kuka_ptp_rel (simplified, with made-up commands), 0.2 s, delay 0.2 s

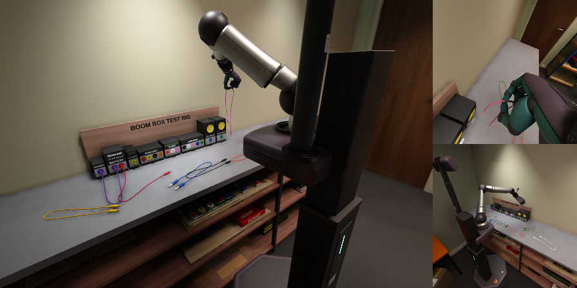R joints -37 52 -75 88 28 43 67, 625 -176 362, 34 0 -94, 0 -100 0, 0, tips 18 36 106, 20 49 107, 6 45 63, -10 43 56, -22 41 51. Torso joints 806. Base. Camera -309 592 515, 76 -53 -38, -59 -81 -3

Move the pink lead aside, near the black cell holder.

GRIP(0.4)
SET_base({forward 0.1, left -60.9, turn_left 0.01})
